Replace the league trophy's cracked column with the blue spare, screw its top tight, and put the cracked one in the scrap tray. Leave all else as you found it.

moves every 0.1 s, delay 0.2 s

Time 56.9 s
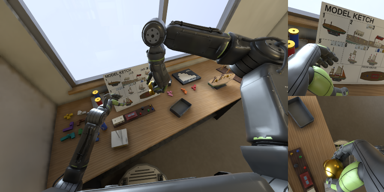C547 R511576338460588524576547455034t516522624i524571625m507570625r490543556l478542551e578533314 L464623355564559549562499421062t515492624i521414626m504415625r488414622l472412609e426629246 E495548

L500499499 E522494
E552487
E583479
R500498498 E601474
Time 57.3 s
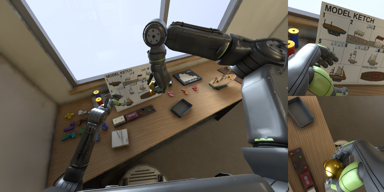C547 R516577337461588526574547451034t516522624i524571625m507570625r490543556l478542551e582533310 L470623356566559546558499418062t515492624i521414626m504415625r488414622l472412609e427629249 E498547

E599474
E576480
hold
hold
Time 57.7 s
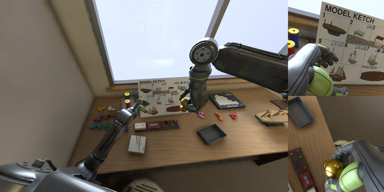C541 R556579321474588539548547426034t516522624i524571625m507570625r490543556l478542551e606535270 L522625356579559516520499402062t515492624i521414626m504415625r488414622l472412609e440631276 E521541

hold
hold
hold
hold
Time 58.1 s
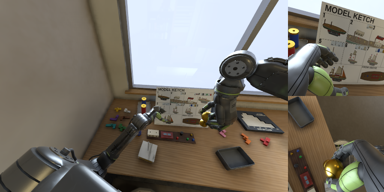C539 R565579314479588542541547421034t516522624i524571625m507570625r490543556l478542551e610535258 L534626353580559508510499401062t515492624i521414626m504415625r488414622l472412609e445631281 E527539

hold
L498493501
L497485503
L494474507
L490465512
L485461518
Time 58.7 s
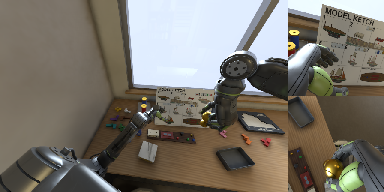C539 R565579314479588542541547421034t516522624i524571625m507570625r490543556l478542551e610535258 L534622354580559508510499401062t515492624i521414626m504415625r488414622l472412609e446630285 E527539

L481462524
L477468530500500501500
L473474534
L471483537
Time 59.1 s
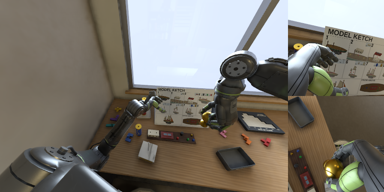C539 R565579314479588542541547421034t516522624i524571625m507570625r490543556l478542551e609535258 L527606364580560508510499401062t515492624i521414626m504415625r488414622l472412609e444624299 E527539

L470491539e482483520
L470497539
L469501539
L470504539
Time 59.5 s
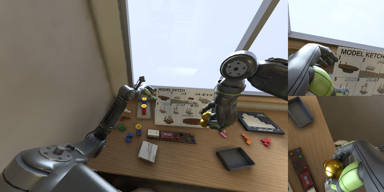C539 R565579314479588542541547421034t516522624i524571625m507570625r490543556l478542551e610535258 L514600381579560507510499400062t515492624i521414626m504415625r488414622l472412609e437617308 E527539

L471507538501500501500
L472513536
L474520533
L478529528
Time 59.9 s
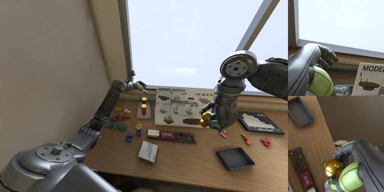C539 R565579314479588542541547421034t516522624i524571625m507570625r490543556l478542551e610535258 L501603399579561507509500400062t515492624i521414626m504415625r488414622l472412609e433611313 E527539

L483537522
L490542515500499501500
L496542510
L501536506
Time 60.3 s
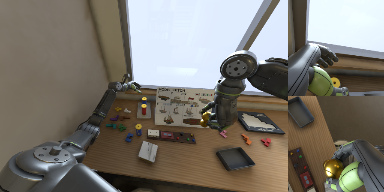C539 R565579314479588542541547421034t516522624i524571625m507570625r490543556l478542551e610535257 L492618411579561507509500400062t515492624i521414626m504415625r488414622l472412609e434610314 E527539

L504528503
L506517501
L506509500
L504503499
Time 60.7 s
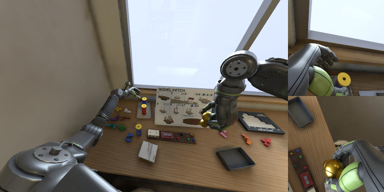C539 R565579314479588542541547421034t516522624i524571625m507570625r490543556l478542551e610535257 L493633415579561508510500400062t515492624i521414626m504415625r488414622l472412609e438612313 E527539

hold
hold
hold
hold
hold
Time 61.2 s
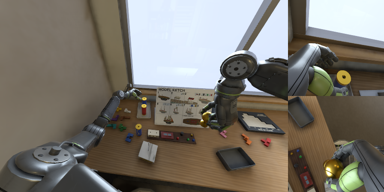C539 R565579314479588542541547421034t516522624i524571625m507570625r490543556l478542551e610535258 L494635415579561508510500401062t515492624i521414626m504415625r488414622l472412609e439612313 E527539

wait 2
L502502499t500497500i500501500m500501500r500503500l500503500
L504508500t500489500i500505500m500503500
L507517501t500496500i500502500m500501500
L509523502500501501500t500489499i500506500m500504500
L510524501t500504500i500501500m500501500
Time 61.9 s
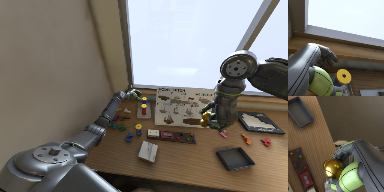C539 R565579314479588542541547421034t516522624i524571625m507570625r490543556l478542551e610535258 L495639416579561508510500401053t515485624i521417626m504417625r488417622l472415609e441612314 E527539

L509522500
L508519500i500498500
L506514499
L504508499
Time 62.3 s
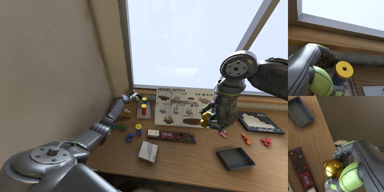C539 R565579314479588542541547421034t516522624i524571625m507570625r490543556l478542551e610535257 L499650416578562507509500400055t515488624i521419626m504418625r488417622l472415609e447611315 E527539

L502504499
hold
hold
hold
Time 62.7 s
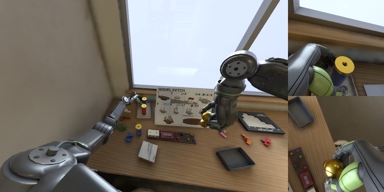C539 R565579314479588542541547421034t516522624i524571625m507570625r490543556l478542551e610535257 L500653417578562507509500400056t515488624i521418626m504418625r488417622l472415609e449611316 E527539

Lt500495500i500505500m500505500r500505500l500505500
hold
Lt500495500i500505500m500505500r500505500l500505500
Lt500496500i500505500m500505500r500505500l500505500
Lt500496500i500505500m500505500r500505500l500506500
Lt500496500i500506500m500505500r500506500l500505500
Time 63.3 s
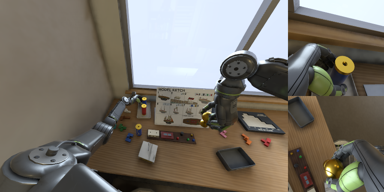C539 R565579314479588542541547421034t516522624i524571625m507570625r490543556l478542551e610535257 L500653417578562507509500400045t515483624i521423626m504423625r488422622l472421609e449611316 E527539

Lt500496500i500506500m500505500r500506500l500505500
Lt500496500i500501500m500505500r500506500l500505500
Lt500501500m500505501r500506500l500505500
Lt500496499i500504499m501500500l501505500
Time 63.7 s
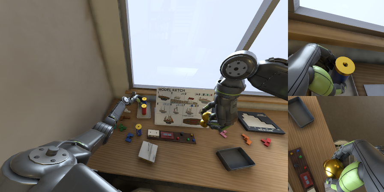C539 R565579314479588542541547421034t516522624i524571625m507570625r490543556l478542551e610535257 L500653417578562507509500400036t515480625i521428626m504429625r488430622l472428609e449611316 E527539

Lt500487498i500509499m500502499
Lt501482496i499510498m500502498
Lm500504499
Lt502483496i499512497m500505498r500502500l500501500
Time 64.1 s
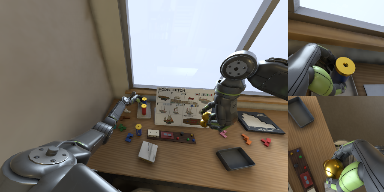C539 R565579314479588542541547421034t516522624i524571625m507570625r490543556l478542551e610535258 L500653417578562507509500400034t515479624i521429626m504430625r488435622l473433609e448611316 E527539

Lm500506498
Li500513497
hold
L501495498t502482496
L501488498
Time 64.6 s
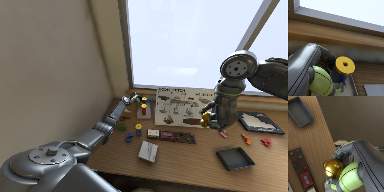C539 R565579314479588542541547421034t516522624i524571625m507570625r490543556l478542551e610535258 L500653417578562507509500400033t515478624i521429626m504430625r488437622l473434609e449611316 E527539

L500476499501500500500i499513497
L499462499t502481496i499514497
L500452499t502480495m501506498
L500447498t502478494i500515496m501507498
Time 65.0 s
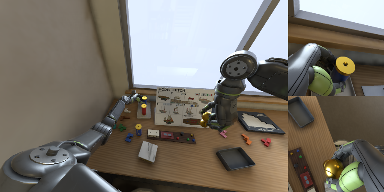C539 R565579314479588542541547421034t516522624i524571625m507570625r490543556l478542551e610535257 L500646417578562508510500400033t515478624i521429626m504430625r488437622l473434609e445611315 E527539

L501447493
L503449486t502479495m500507498
L506458473500501499500
L509470460500502499500
